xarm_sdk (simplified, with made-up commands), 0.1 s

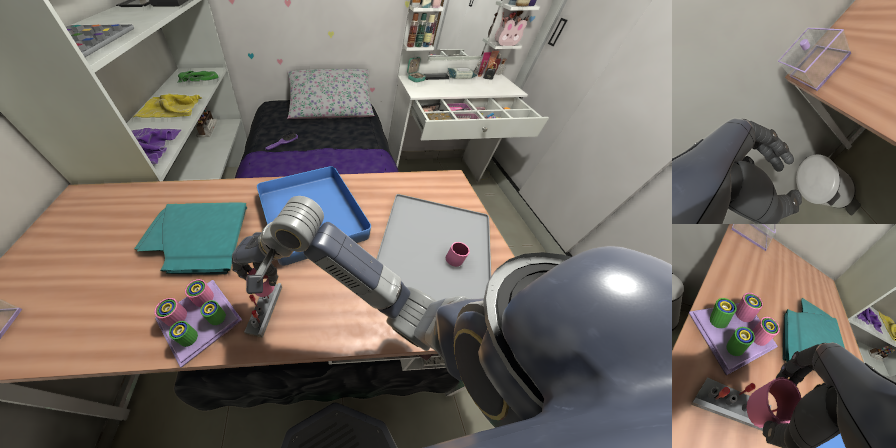R 444 -14 147, -1 -1 -100, 72 69 -1, 43, tips 15 17 125, 23 75 126, 6 75 125, -10 42 56, -22 41 51. L 342 495 166, 0 0 -100, -61 -80 0, 29, tips 14 -25 124, 24 -69 125, 6 -69 125, -10 -40 66, -21 -39 60. Base. Head -26 49. Camera 103 -34 665, 59 -29 -75, -44 -90 0
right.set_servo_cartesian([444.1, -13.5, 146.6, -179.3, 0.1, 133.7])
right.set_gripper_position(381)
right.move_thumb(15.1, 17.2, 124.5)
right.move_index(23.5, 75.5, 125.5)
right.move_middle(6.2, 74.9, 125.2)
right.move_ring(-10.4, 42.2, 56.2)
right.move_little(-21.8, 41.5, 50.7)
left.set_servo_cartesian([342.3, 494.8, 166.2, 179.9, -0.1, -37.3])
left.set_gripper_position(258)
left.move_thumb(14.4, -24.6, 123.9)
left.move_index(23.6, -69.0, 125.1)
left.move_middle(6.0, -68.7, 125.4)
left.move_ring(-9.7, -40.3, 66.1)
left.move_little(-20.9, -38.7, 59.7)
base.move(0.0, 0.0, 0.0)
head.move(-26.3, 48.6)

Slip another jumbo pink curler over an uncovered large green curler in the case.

right.set_servo_cartesian([443.7, 40.7, 146.0, -179.8, -0.1, 139.2])
right.set_gripper_position(253)
right.move_thumb(16.0, 29.1, 123.2)
right.move_index(22.7, 69.8, 124.9)
right.move_middle(6.2, 69.5, 124.1)
right.move_ring(-10.6, 42.4, 56.0)
right.move_little(-21.2, 41.1, 51.5)
left.move_thumb(14.4, -24.8, 123.9)
left.move_middle(6.0, -68.8, 125.4)
left.move_ring(-9.7, -40.3, 65.8)
left.move_little(-20.7, -38.6, 59.6)
base.move(0.0, 0.1, 0.0)
